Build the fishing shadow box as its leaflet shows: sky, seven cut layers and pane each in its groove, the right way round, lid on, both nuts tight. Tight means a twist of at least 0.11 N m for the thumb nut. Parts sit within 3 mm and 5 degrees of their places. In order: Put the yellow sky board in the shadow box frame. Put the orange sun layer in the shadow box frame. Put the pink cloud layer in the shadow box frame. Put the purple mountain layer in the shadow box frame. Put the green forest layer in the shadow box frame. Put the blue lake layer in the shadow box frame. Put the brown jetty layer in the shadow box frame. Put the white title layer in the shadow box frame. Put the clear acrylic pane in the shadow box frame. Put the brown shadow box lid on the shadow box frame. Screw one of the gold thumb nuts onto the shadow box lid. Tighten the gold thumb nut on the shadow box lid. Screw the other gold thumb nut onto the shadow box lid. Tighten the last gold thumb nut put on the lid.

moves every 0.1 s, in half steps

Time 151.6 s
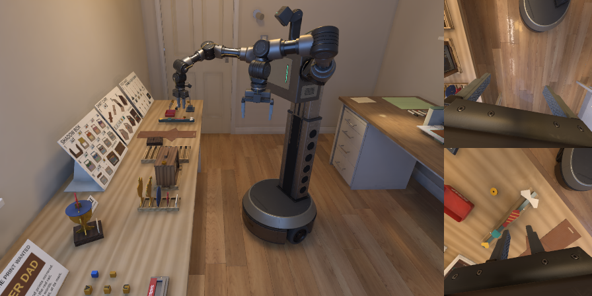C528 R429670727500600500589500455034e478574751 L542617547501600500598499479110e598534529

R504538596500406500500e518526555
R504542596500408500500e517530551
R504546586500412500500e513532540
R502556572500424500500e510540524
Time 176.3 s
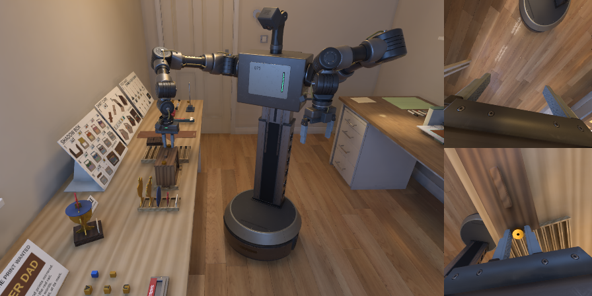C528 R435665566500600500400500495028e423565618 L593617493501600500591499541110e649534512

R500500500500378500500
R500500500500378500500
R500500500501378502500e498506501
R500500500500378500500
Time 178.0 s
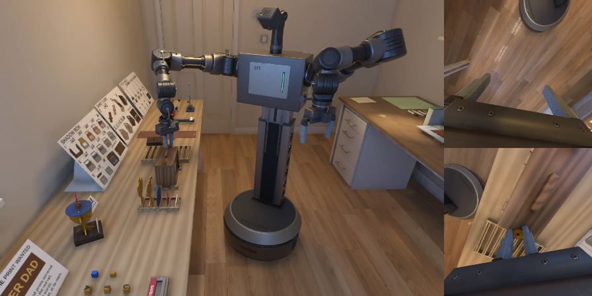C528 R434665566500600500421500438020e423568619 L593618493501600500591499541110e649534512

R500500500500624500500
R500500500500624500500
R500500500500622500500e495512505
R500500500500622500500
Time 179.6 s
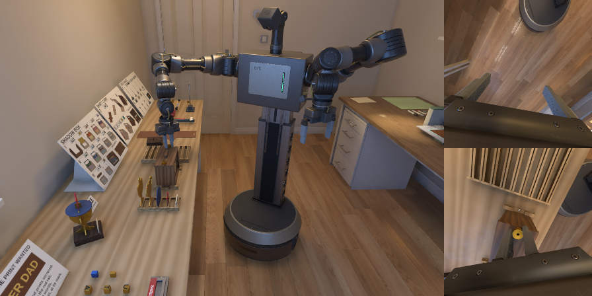C528 R435665566500600500589500545020e422572620 L593618493501600500591499541110e649534512

R500500500500624500500e500494500
R499500498500622500500
R499498498500622500500
R500498500500622500500e499512502
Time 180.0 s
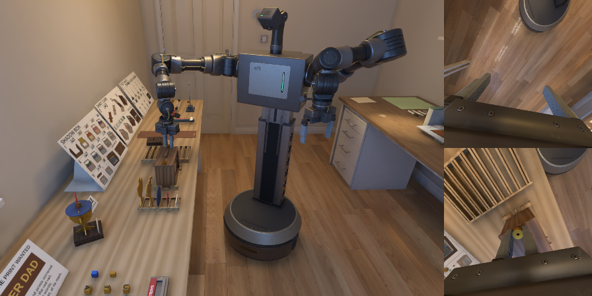C528 R435665566500600500593500464020e422573620 L593617493501600500591499541110e649534512

R500500500498616501500
R500500500498578501500
hold
R500498500500506500500
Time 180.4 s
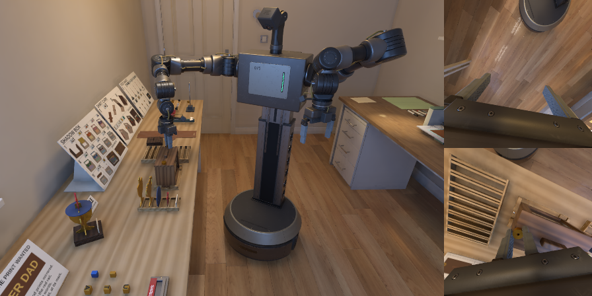C528 R434665566500600500560500420020e421575621 L593617493501600500591499541110e649534512

hold
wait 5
R500498500500494500515
R500498500500480500508
R502498499500442500500
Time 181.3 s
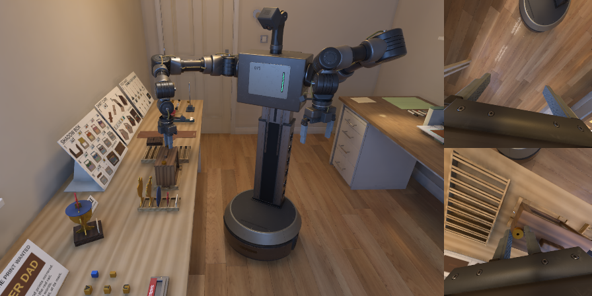C528 R434665566500600500567500426028e421575621 L593617493501600500591499541110e649534512

R502498499500404500500e503484495
R500498500500382500500
R499500502500378500500
R501500502500376500500
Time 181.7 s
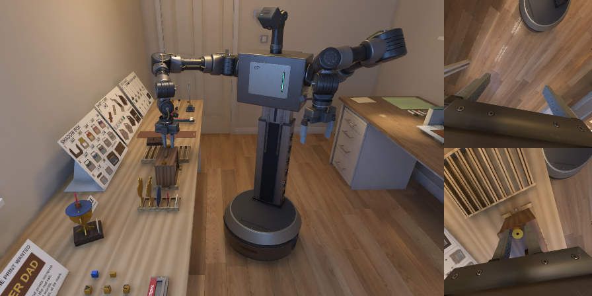C528 R434665566500600500600500495028e422572621 L593618493501600500591499541110e649534512

R501500502501378502500e504484493
R500500500501378502500
R500500500500376500500
R502500499500378500500e505482495
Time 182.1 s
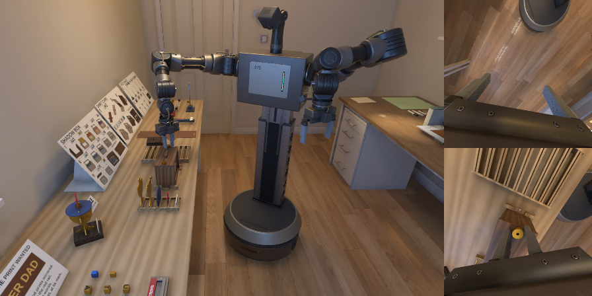C528 R435665566500600500571500571028e422570620 L593618493501600500591499541110e649534512

R500500500500378500500
R500498500501376502500
R500498500500376500500
R500498500500376500500
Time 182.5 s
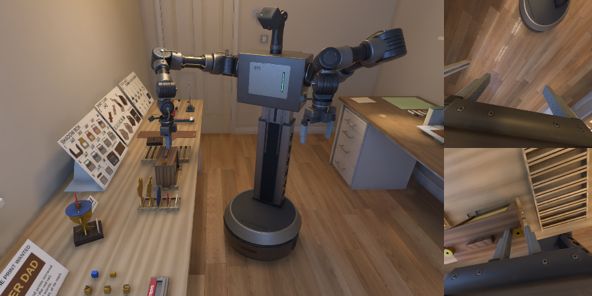C528 R435665566500600500495500600028e423566619 L593617493501600500591499541110e649534512

R500500500500378500500e500496500
R500500500501378502500
R500500500500378500500e498508501
R500500500500378500500
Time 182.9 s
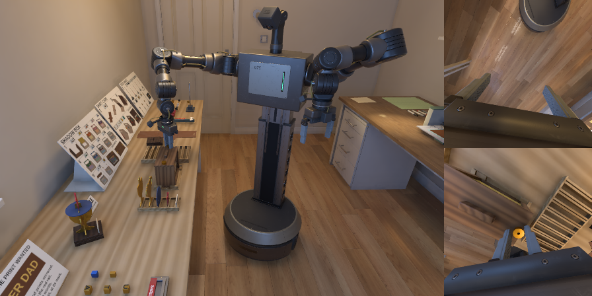C528 R435665566500600500423500564028e423566618 L593617493501600500591499541110e649534512

R501500502500376500500
R500500500500376500500e500504500
R500500500500376500500
R500500500500376500500
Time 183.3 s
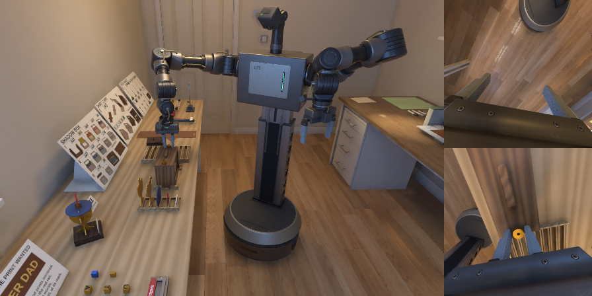C528 R435665566500600500400500495028e423567618 L593618493501600500591499541110e649534512

R500498500500378500500e500500500
R501500502500378500500
R501500502500378500500
R500500500500378500500e500498500
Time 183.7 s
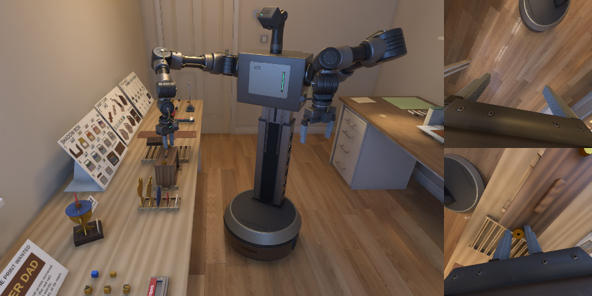C528 R435665566500600500445500416028e423566618 L593617493501600500591499541110e649534512

R500500500500386500500
R500500500500424500500
R500498500500466500500
hold
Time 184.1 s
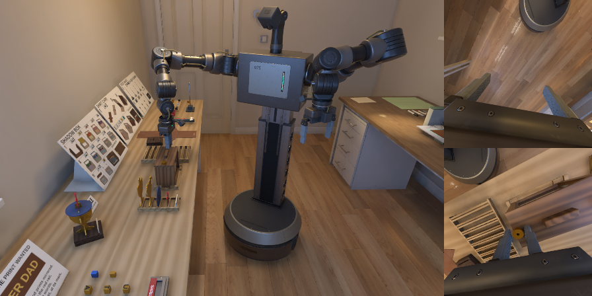C528 R435665566500600500486500401028e423566618 L593618493501600500591499541110e649534512

R500500500
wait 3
R500502500
hold
hold
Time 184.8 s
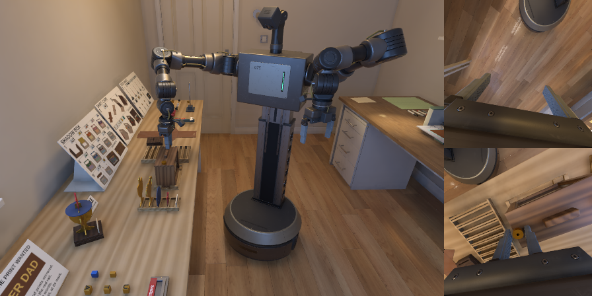C528 R434665566500600500486500401028e423566618 L593617493501600500591499541110e649534512

hold
R501500502500506500488
R501500502500520500500
R500500500500558500500
R500500500500596500500
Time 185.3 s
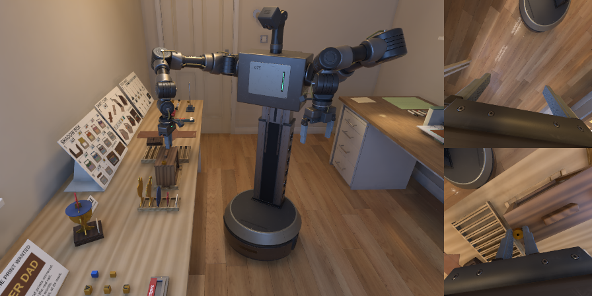C528 R435665566500600500470500405020e423567618 L593617493501600500591499541110e649534512

R500500500500618500500
R500500500500622500500
R500500500500622500494
R500500500500622500500
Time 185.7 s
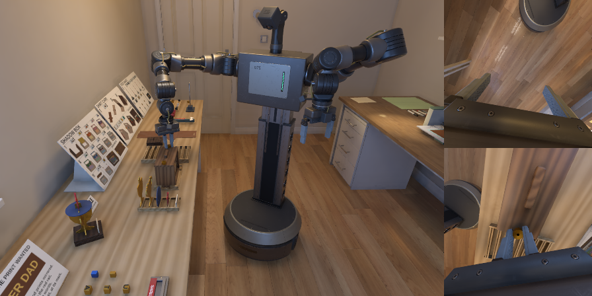C528 R434665566500600500415500447020e422570620 L593618493501600500591499541110e649534512

R501500502500622500500
R501500502500624500500e496510507
R501500502500624500500
R501500502500622500500e499496502
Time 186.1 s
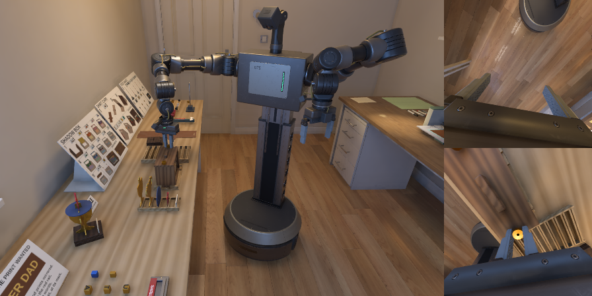C528 R434665566500600500407500537020e422573620 L593618493501600500591499541110e649534512

R502500499500622500500
R502500499500624500500e501500498
R502500499500624500500e500498500
R500500500500622500500e500492500
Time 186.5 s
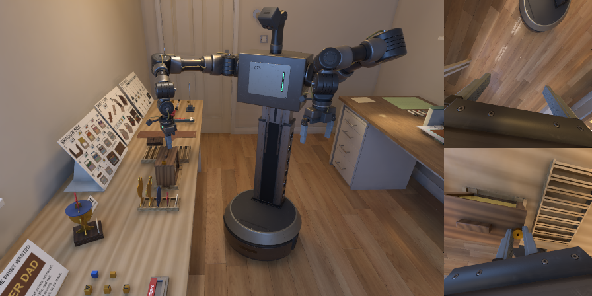C528 R434665566500600500466500594020e422573620 L593618493501600500591499541110e649534512

R500500500500622500500
R500500500500622500500
R500500500500622500500e500498500
R502500499500624500500
